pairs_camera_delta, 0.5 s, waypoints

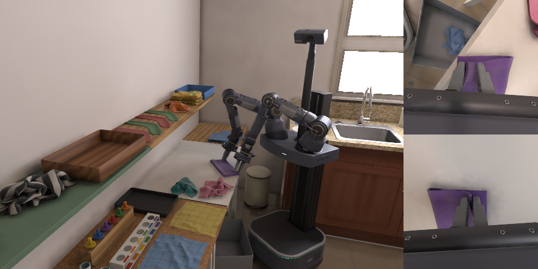R 172 176 2236, -41 88 22, 86 30 42, 8. L 246 247 2035, -36 93 8, -86 -30 -42, 21. Base. Camera 1670, 1 -94 -33

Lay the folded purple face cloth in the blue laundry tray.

R: position x=+19 y=-19 z=-1 rotation rx=-0.1 ry=+0.0 rz=-0.1 grip=+14 | L: position x=+17 y=-19 z=+2 grip=+3 | base forward=+0 left=+0 turn_left=+0.0
